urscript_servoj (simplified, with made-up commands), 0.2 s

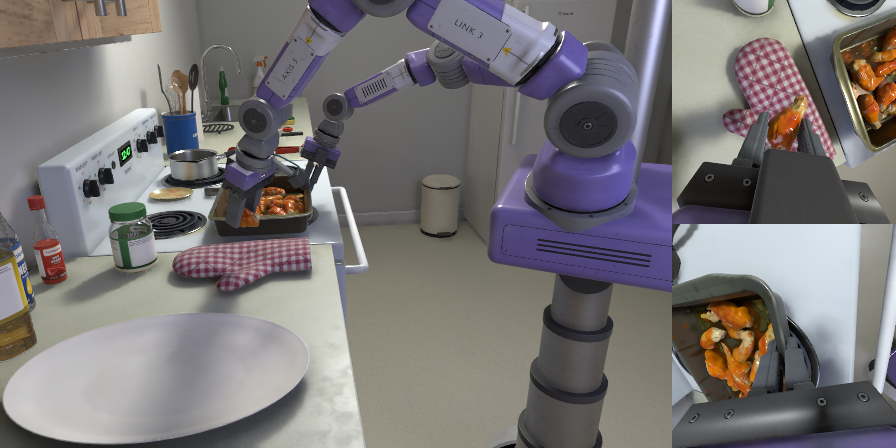R joints 19 75 26 49 -42 41 -113, 691 -193 57, 35 20 -91, -79 -46 -41, 10. L joints 1 49 -10 88 -3 18 -9, 610 207 125, 40 -12 -91, -5 -99 11, 39. Torso joints 391. Camera 19 975 475, 42 -83 -37, -90 -44 -3
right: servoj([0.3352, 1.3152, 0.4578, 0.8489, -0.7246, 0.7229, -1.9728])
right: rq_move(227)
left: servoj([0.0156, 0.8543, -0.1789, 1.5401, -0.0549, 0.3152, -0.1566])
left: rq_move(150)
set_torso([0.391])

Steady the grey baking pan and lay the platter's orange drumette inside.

right: servoj([0.3354, 1.3166, 0.4585, 0.8460, -0.7230, 0.7244, -1.9717])
right: rq_move(234)
left: servoj([-0.1632, 0.9291, -0.2946, 1.4877, 0.0000, 0.3203, 0.0410])
left: rq_move(154)
